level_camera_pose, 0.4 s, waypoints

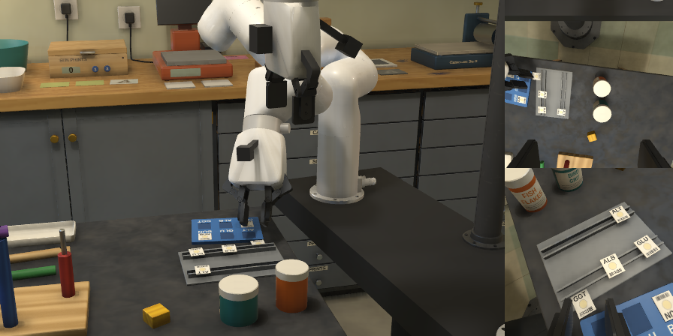R 3 478 1133, -9 80 -60, -96 9 26, 32. L 52 234 942, 0 100 0, 34 0 -94, 89. Camera 536, 0 33 94, 100 0 0
R501619533491580440404509526032 L513558486500600500534500406089

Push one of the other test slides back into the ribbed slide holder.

R502622530506574433400504496032
